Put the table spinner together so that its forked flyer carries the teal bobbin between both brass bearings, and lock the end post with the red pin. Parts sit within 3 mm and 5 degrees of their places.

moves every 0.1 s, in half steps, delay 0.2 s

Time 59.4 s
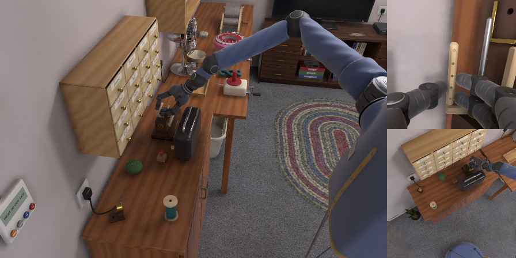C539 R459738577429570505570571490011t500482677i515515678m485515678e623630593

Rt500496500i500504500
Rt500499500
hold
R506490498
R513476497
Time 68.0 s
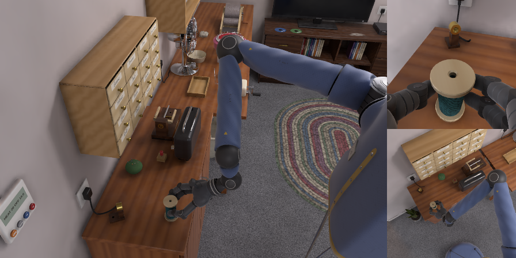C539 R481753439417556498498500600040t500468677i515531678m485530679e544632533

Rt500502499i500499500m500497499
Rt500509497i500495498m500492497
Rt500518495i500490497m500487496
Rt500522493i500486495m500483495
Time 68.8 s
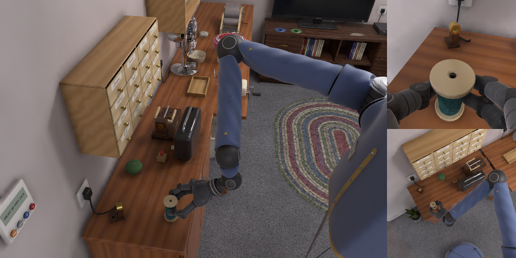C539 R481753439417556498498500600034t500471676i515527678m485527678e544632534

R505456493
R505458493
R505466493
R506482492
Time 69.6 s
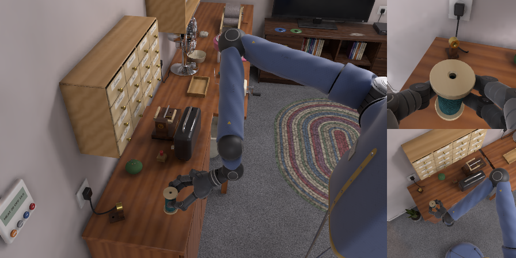C539 R481741438417556498497500600034t500471676i515527678m485527678e545626534

R487486543500506494500
R479478571501508492500
R475474587499510490500
R471470598499510490500e569474578
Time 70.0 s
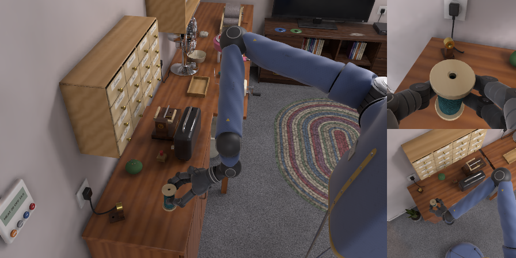C539 R479740443418557500500500600034t500471676i515527678m485527678e548624538

R471470601499510490500e571476574
R468470601498510491500e568482568
R469472600498510491500
R471472601498512491500
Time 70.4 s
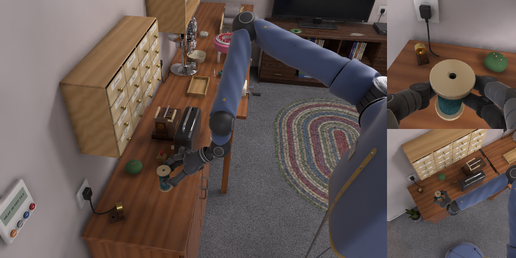C539 R473734464422563505506500600034t500471676i515527678m485527678e561615552

R472472603499512493500
R475472603498512494500
R476474604496512495500e547508539
R480476606496514498500e544510536
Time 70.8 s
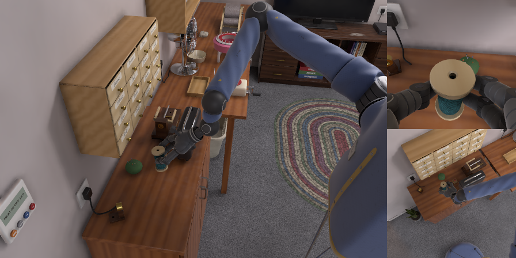C539 R466729486426567509514502599034t500471676i515527678m485527678e575610564

R487480605496514498500e543518535
R494484607494516500500e544526536
R501486609491518502500e548530538
R512486610490518503500e555532540
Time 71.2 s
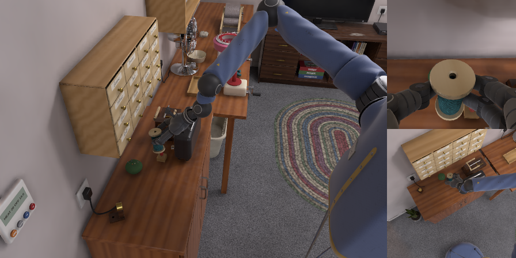C539 R462724509429569514523505597034t500471676i515527678m485527678e588608573

R523486607488518505500e563540543
R527484603487518506500e570564548
R529484599485516505500e568562542
R529486596484516503500
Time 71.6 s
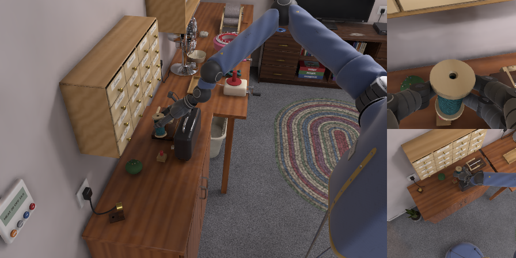C539 R464721533430569517535513593034t500471676i515527678m485527678e605612583

R527482593484514503500
R525488594483514501500
R523494598480514501500e539524514
R523502604476514499500
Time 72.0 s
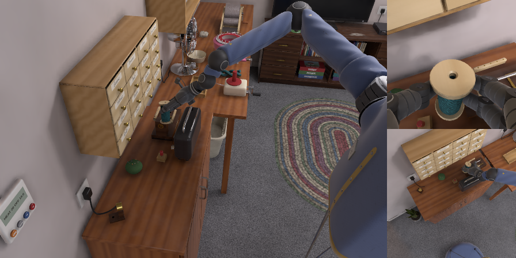C539 R469718554430569517545524586034t500471676i515527678m485527678e624620592

R523510607472516498500
R522516610468516496500
R521520608465516496500e497524503
R520524609459518492500
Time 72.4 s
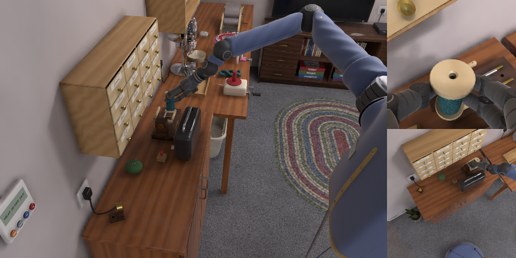C539 R474719576432572512554538575034t500471676i515527678m485527678e638625596

R515524608455518491500
R513530605451518489500
R506534600449520486500
R499538585447520484500
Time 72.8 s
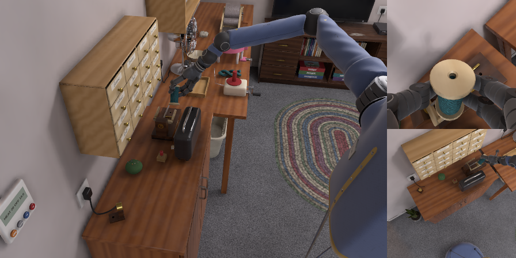C539 R478724599437577498564554554034t500471676i515527678m485527678e644630598

R490542569447516484500
R487550553449514483500
R483554536450514482500
R482558516453514482500
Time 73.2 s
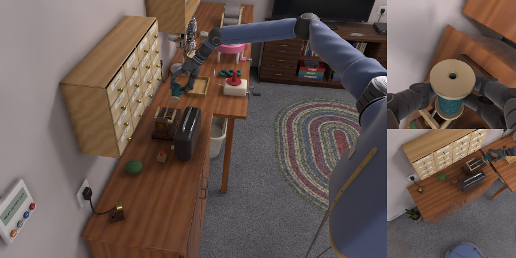C539 R478732618443579476576561522034t500471676i515527678m485527678e634635596

R483558501457512484500e320582430
R488546495466508487500e334578426
R492532491474506491500e354576427
Re386564440
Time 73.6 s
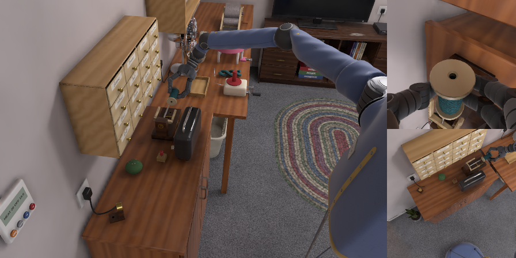C539 R474744623450573454584554494034t500471676i515527678m485527678e611644590

Re408552450
Re418544457
R505510488499500498500e417544455
Re417544455
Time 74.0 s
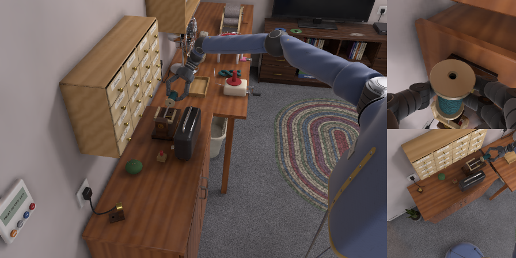C539 R472747623451569447586550485034t500471676i515527678m485527678e603649586

hold
R504504489
R504504480497500500500
R501502470496498501500
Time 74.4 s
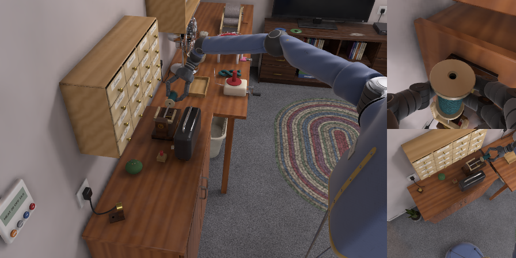C539 R472748623451570447586549486034t500471676i515527678m485527678e602649586

R500502469
R501504470
R502504472
R502504472
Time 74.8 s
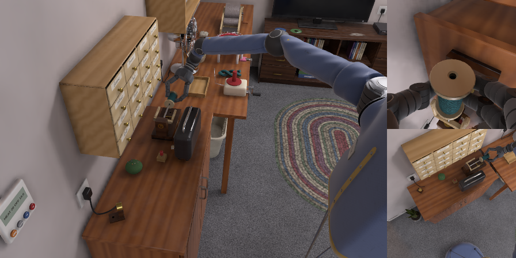C539 R471747620451569446586550486034t500471676i515527678m485527678e603649586

R501504470
R501504467
R500502466500500500500
R500500466
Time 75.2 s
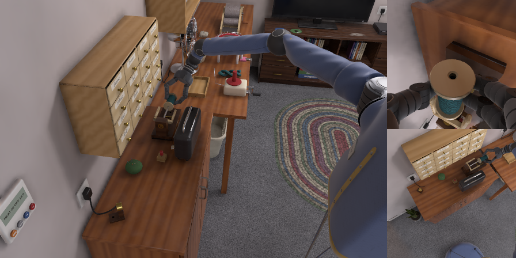C539 R471747614451568446586550486034t500471676i515527678m485527678e606648588

R498500467
R498502467
R497500466
R498500467
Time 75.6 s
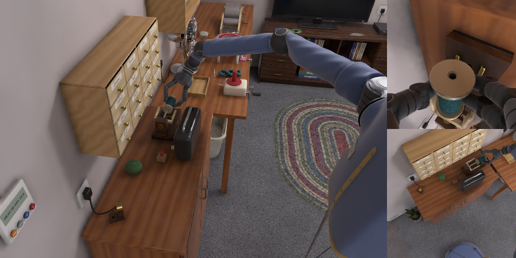C539 R470747608452569446586550486034t500471676i515527678m485527678e610648589

R501500476
R501502483
R502500490
hold
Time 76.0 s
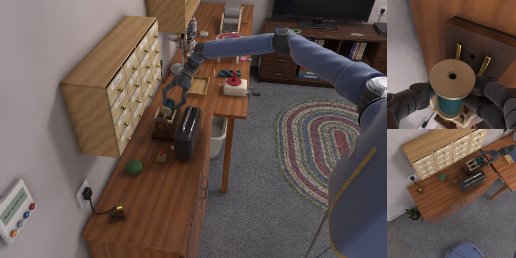C539 R469747602451569446586550486034t500471676i515527678m485527678e612649590

hold
hold
Rt500510497i500492498m500492498
Rt500499500i500499500m500499500
Rt500498500i500501500m500501500
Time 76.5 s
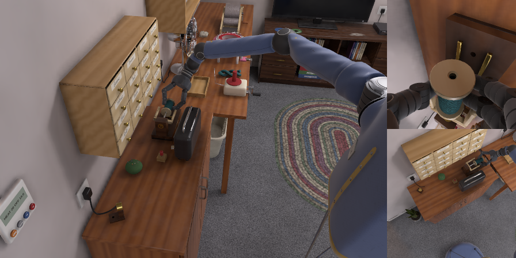C539 R468747601451568446586550486034t500471676i515527678m485527678e612649590

Rt500498500i500503500m500503500
Rt500497500i500504500m500504500
Rt500493500i500508500m500509500
Rt500489500i500512500m500512500
Ri500510500
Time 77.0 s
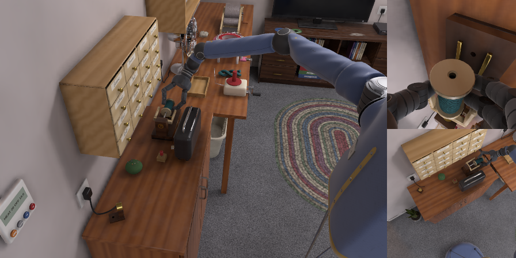C539 R468747601451568446586550486040t500467677i515530678m485530678e612649590

Rt500495500i500506500
hold
hold
hold
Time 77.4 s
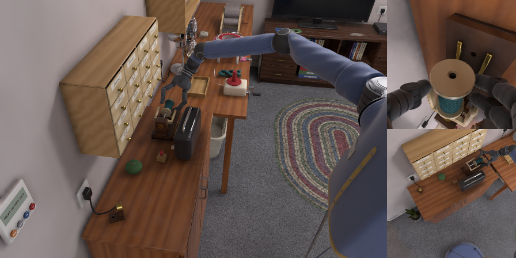C539 R468747601451568446586550486061t500457677i515541678m485541678e612649590

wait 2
R506502508
R512500529
R516498550
R519496563
R511494559
